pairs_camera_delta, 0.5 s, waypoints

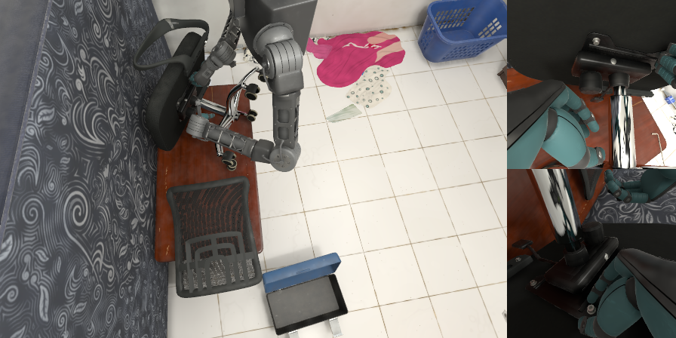R -276 -427 1376, -66 -23 72, -37 93 -5, 11, tips 15 28 124, 15 65 125, 6 43 74, -10 40 66. L -201 -240 1331, 52 -33 78, 83 -3 -56, 22, tips 15 -29 124, 21 -66 126, 4 -66 125, -12 -66 122. Base. Camera 1839, 1 -34 -94

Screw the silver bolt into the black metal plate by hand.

R: position x=-1 y=+1 z=-1 rotation rx=+25.7 ry=+10.4 rz=-0.9 grip=+1 thumb thumb_x=+0 thumb_y=+0 thumb_z=+0 index index_x=+0 index_y=+0 index_z=+0 middle middle_x=+0 middle_y=+0 middle_z=+0 ring ring_x=+0 ring_y=+0 ring_z=+0 | L: position x=+0 y=+1 z=-1 thumb thumb_x=+0 thumb_y=+0 thumb_z=+0 index index_x=+0 index_y=+0 index_z=+0 middle middle_x=+0 middle_y=+0 middle_z=-1 ring ring_x=+0 ring_y=+1 ring_z=+0
